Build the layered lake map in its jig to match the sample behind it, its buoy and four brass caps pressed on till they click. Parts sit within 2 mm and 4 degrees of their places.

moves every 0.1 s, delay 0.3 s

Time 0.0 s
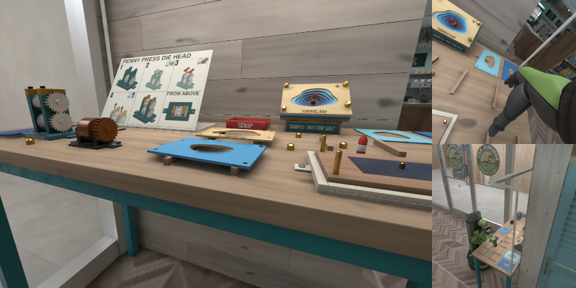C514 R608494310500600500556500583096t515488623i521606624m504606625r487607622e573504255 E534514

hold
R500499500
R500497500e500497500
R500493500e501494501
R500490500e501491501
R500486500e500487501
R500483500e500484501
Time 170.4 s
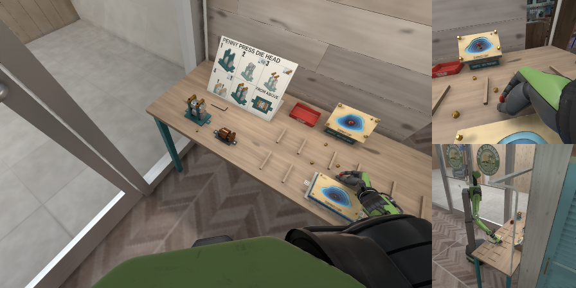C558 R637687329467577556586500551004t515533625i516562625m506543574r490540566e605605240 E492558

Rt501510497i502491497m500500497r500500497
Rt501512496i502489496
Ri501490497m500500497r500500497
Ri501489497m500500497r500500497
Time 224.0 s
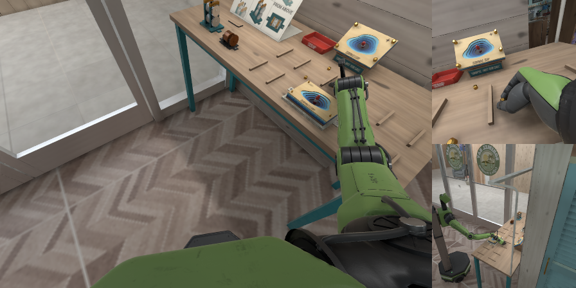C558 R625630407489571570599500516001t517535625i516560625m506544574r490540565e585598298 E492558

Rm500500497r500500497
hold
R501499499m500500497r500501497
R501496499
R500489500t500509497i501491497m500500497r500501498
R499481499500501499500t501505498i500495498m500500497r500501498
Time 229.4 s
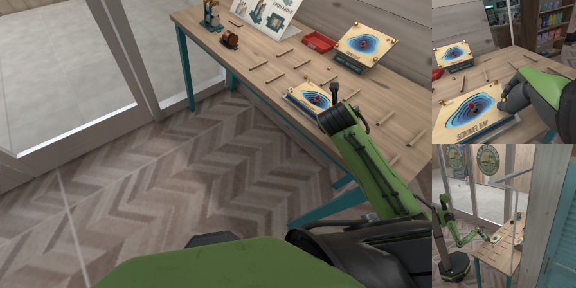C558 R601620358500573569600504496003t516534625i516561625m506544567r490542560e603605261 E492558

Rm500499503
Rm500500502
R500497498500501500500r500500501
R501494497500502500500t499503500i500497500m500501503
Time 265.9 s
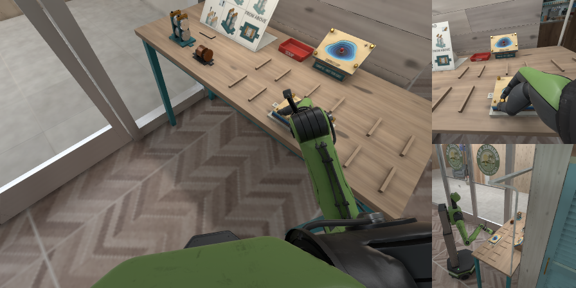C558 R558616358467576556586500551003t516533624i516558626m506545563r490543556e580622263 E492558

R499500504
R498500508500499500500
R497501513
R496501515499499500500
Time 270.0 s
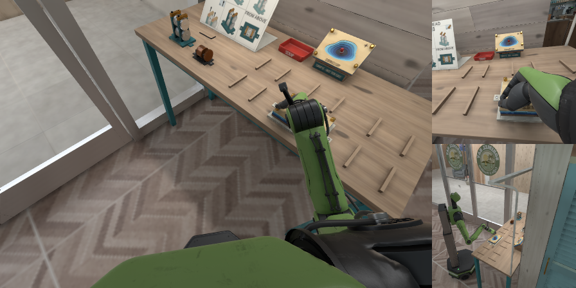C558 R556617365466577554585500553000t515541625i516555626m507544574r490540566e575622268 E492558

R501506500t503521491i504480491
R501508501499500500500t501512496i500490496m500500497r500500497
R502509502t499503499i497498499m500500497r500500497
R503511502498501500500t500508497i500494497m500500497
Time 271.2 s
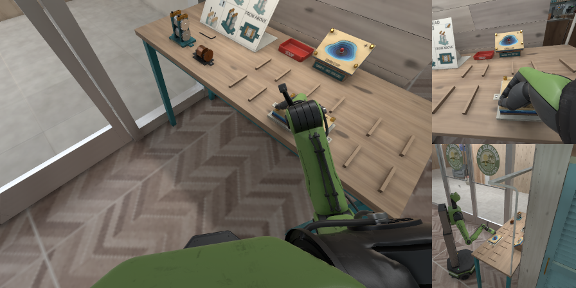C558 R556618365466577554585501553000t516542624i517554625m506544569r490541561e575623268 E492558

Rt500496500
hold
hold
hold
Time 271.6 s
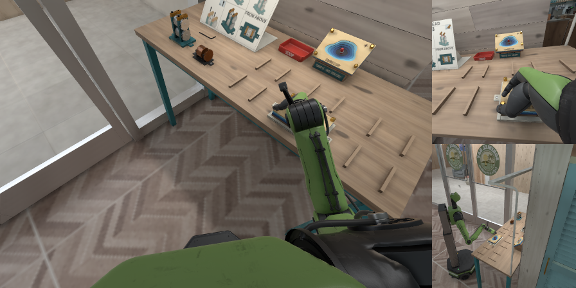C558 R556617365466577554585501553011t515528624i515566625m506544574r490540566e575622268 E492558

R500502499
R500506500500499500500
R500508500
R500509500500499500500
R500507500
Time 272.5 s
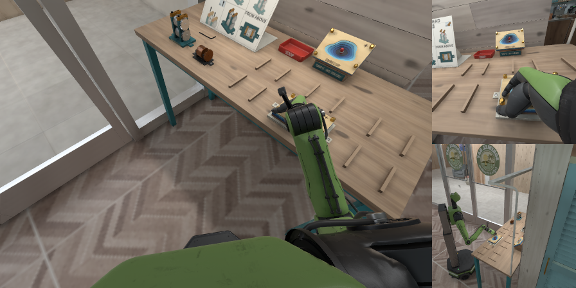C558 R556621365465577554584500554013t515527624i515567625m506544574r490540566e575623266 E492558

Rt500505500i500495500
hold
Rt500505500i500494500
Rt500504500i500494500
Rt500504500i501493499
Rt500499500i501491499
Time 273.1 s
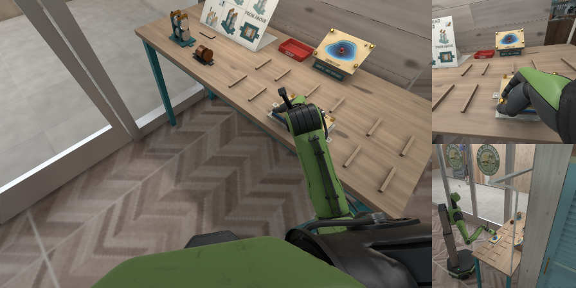C558 R556621365465577554584500554008t515531624i515564626m506544574r490540566e575623266 E492558

Ri501492500
Rt500504499i500497499
Rt501509498i501494497m500500499r500501498
Rt501513497i501490495m500500497r500500497
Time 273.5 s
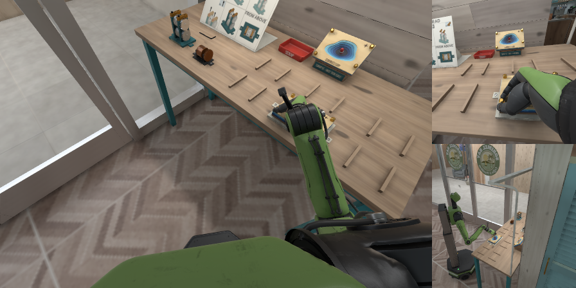C558 R556621365465577554584500554004t515532625i516558626m506544574r490540566e575623266 E492558

R499501500t501513496i502489495
R500499500i502489496m500500497r500500497
R500498500m500500497r500500497
R499496501t501508498i501492498m500500497
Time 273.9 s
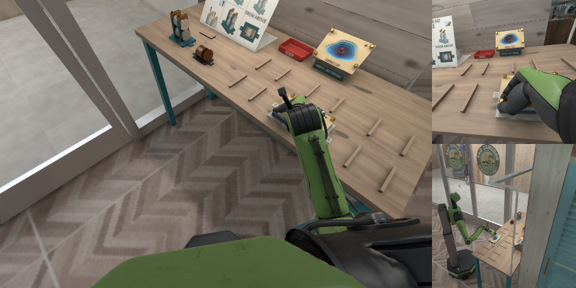C558 R556621365465577554584500554002t515533624i516557625m506544572r490540564e575623266 E492558

Rt500505499i500494498m500500497r500501497
R500497500t501506499i501493498m500500497
Rt501507498i501491497m500500497r500501498
Rt502509497m500500497r500501498
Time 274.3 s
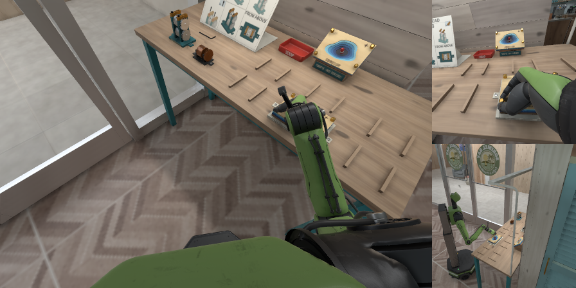C558 R556620365465577554584501554002t515534624i516558626m506544568r490540561e575623266 E492558

Rt502511497i501490497r500501498
R499500500t502512497i502488496m500501498r500501498
R499503500
R500504499t501506498i501494498
R500503499t500500499i500501500m500499501r500500501
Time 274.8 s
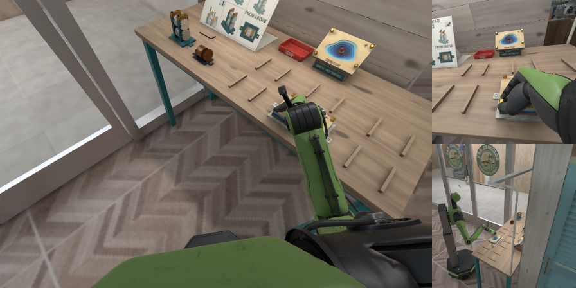C558 R556620365465577554584500554002t514534624i516558626m506544565r490542558e575623266 E492558

Rt500498500i500502500
R500502500t500497500i500503500
Rt500496500i499504500
Rt500496500i499504500
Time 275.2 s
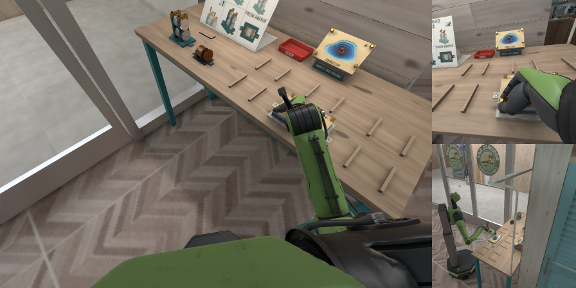C558 R556621365465577554584500554003t515533624i516558626m506545564r490543557e575623266 E492558

Rt500499500i499505500
hold
R500499500t500498500i498509500m500499503r500499503
R500496500i498509501m500498504r500499505
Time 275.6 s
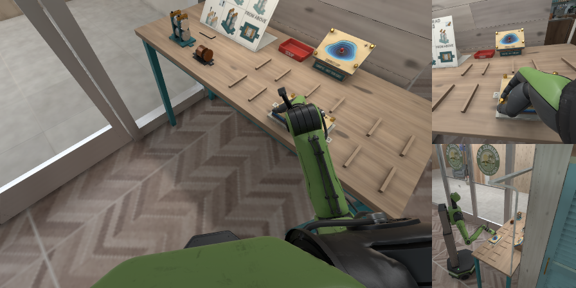C558 R556621365465577554584500554008t514529624i516560625m506544565r490543557e575623266 E492558

R500492499500501500500t501494500i499512500m500500507r500499505
R500488495500502500500i500504500m500500505r500499505
R501486488500502500500i501500500m500501504
R502487480500503500500t500499500m500500502
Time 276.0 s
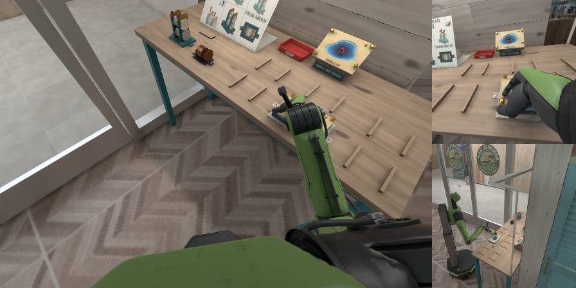C558 R556620365465577554584500554014t514527624i514569625m506543568r490541561e575623266 E492558

R503491476500503500500i500498500m500500502r500500501
R502494479
R501496487500501500500i500499500
R500498494
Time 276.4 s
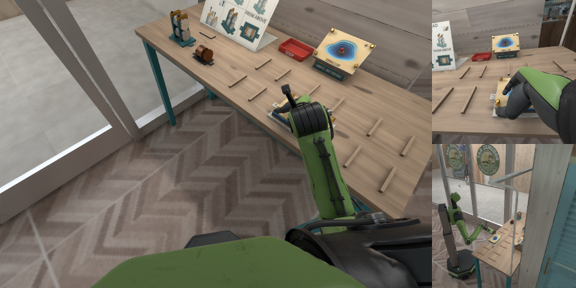C558 R557615359467577555586501550019t515523624i515572625m507543573r490541565e577622266 E492558

R499500499
hold
hold
hold
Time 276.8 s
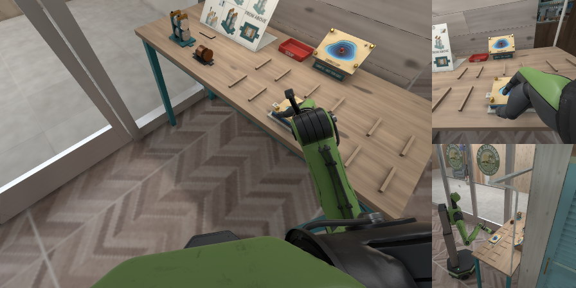C558 R558613354468577556587500549019t515523624i515571625m507543574r490541566e581621263 E492558

R500501505t500504500i500496500
R499503511500499500500i500496499
R498506518500498500500t500502500i500497500
R498507521500497500500t500502500i500497500
R498508520t500506499i500493499m500500498r500500498
R498509515500498500500t500502500i500499500m500501500r500499500
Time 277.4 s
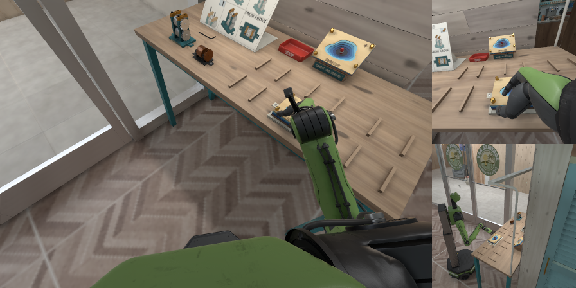C558 R557614356468577555587501550014t515526624i515568625m507543574r490541566e579622264 E492558

R499510509500498500500t500499500i500502500
R500509504
R500508500501499500500r500500501
R500506499
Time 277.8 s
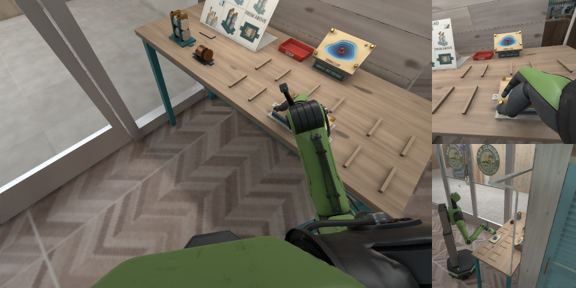C558 R556617363466577554585501552008t515530624i515563625m507543573r490541565e575622267 E492558

R500503500
hold
hold
Rt500504500i500497500
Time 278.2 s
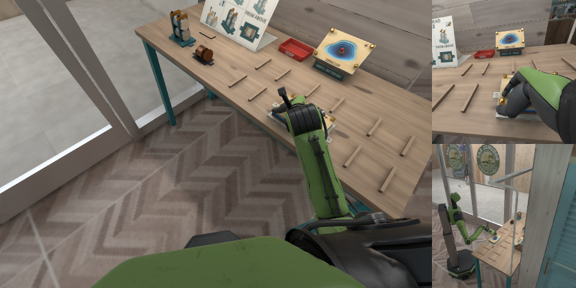C558 R556621365465577554584500554013t515527624i516566625m507544574r490540566e575623266 E492558

hold
Rt500504500
Rt500504500i500496500
hold
Rt500501500i500496500
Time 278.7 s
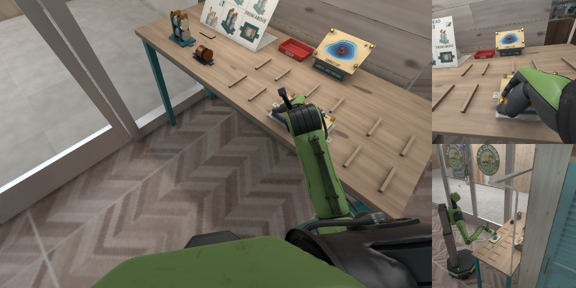C558 R556621365465576554584500554011t515529624i516566625m507544574r490540566e575623266 E492558

Rt500498500i500495500
Ri500494500
R499502500499500500500i501493500
Ri501492499
Ri501491499
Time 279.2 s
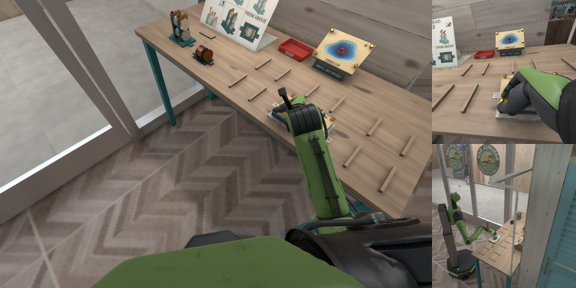C558 R556621365465576554584500554007t515531624i516563626m507544574r490540566e575623266 E492558

Rt500501500i501492499
Rt500505499i500493498m500499500r500500499
Rt500509498i501489496m500499497r500500497
Rt501512497i502487495
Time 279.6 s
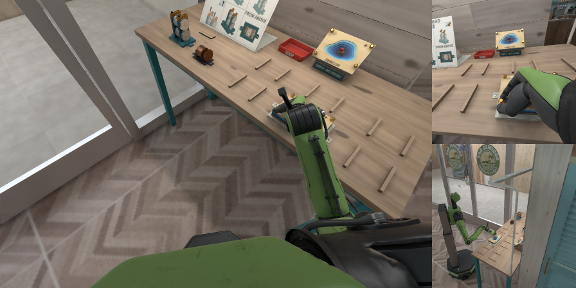C558 R556621365465577554584500554005t515530624i516558627m507544574r490540566e575623266 E492558

R499502500m500500497r500500497
R499501500t501512497i502486495m500500497r500500497
R499499500m500500497
R499497500m500500497r500501497
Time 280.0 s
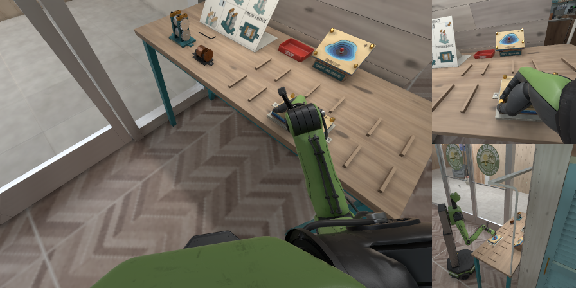C558 R556621365465577554584500554002t515532624i516556626m507543571r490540564e575623266 E492558

R499495500500501500500m500500497r500501497
R499494500t502508498i502490497m500500497
Rt502510497i502489496m500500497r500501497
Rt502511497i502487495
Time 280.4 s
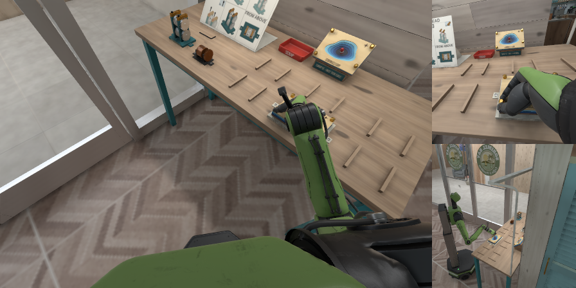C558 R556620365465577553584500554002t514532624i516556626m507543568r490540560e575623266 E492558

Rt502512497i502485495m500501498r500501498
Rr500502499
R499501500
R499505500500499500500i503486495m500501499
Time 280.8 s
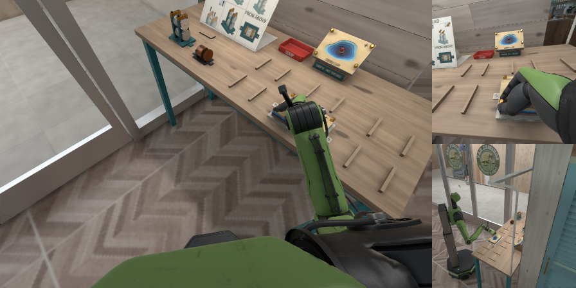C558 R556619365466577554585501553002t514532624i516556626m507544564r490542557e575623267 E492558

R499506500t501506499i501493498
R499504500t500501500i500501500m500499500r500499500
Rt500499500i499502500m500499501
Rt500497500i500503500
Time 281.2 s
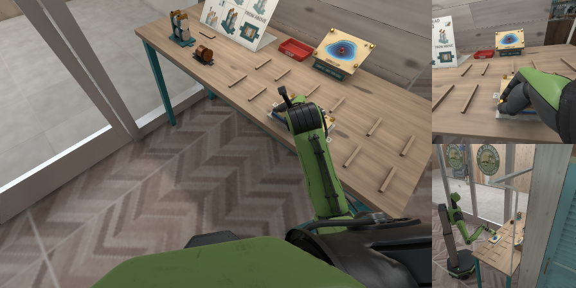C558 R556620365465577554584500554003t514532625i516556626m507545563r490543556e575623266 E492558

Rt500496500i499504500
Rt500494499i499510499m500500502r500499503
Rt501498500m500500504r500499505
Rt501501500i499509499r500499506
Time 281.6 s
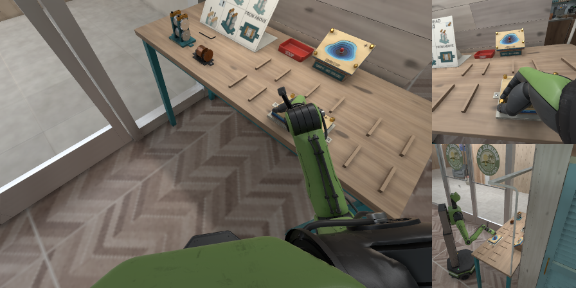C558 R556621365465577554584500554006t514530625i516558626m507544564r490543556e575623266 E492558

R501502499500500500500m500497505r500499506
Rt500502500i499504500m500498505r500499505
R500499500t500499500i499506500
R500496501
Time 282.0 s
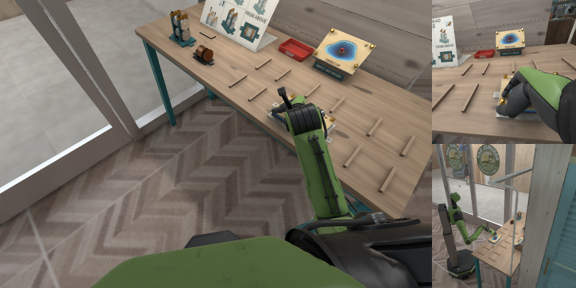C558 R556621365465577554584500554012t515528625i515565625m507544567r490541561e575623266 E492558

R500492499500501500500t500495500i499508500m499501502r500500501
R500487495500502500500i500501501
R501486488500503500500i500499501
R502488480500503500500i500497501m500501501
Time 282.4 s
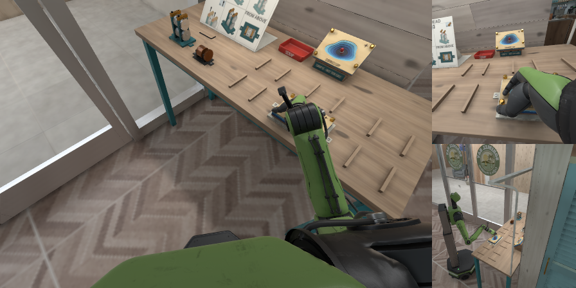C558 R556620365465577554584500554014t515527625i515571624m507542572r490540565e575623266 E492558

R503491476500503500500i500497500
R502494479
R501496487500501500500
R500499494
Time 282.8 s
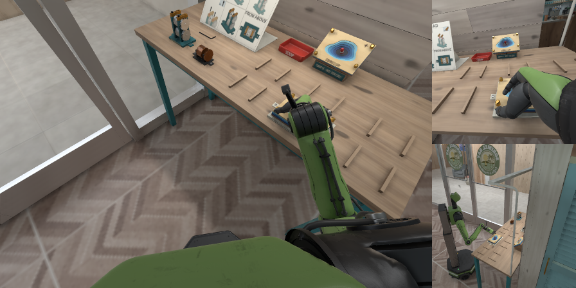C558 R557615359467577555586500551018t515524625i515572626m506543573r490540566e577622266 E492558

hold
hold
hold
R502495503500499498500t500492500i500507500
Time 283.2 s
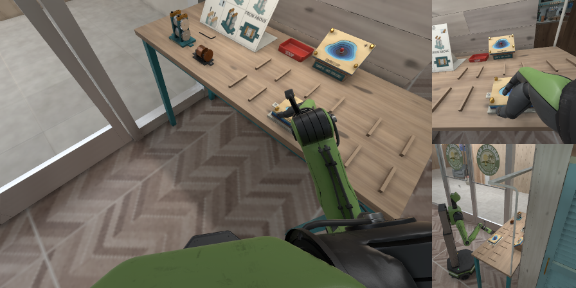C558 R558613354468577556587500549018t515524625i515571625m506543574r490540566e581621262 E492558

R506489507500499495500t500485500i500514500
R512479513500498490500t500487500i500512500
R517471518500496486500
R519467519500496484500
R520466518500496484500
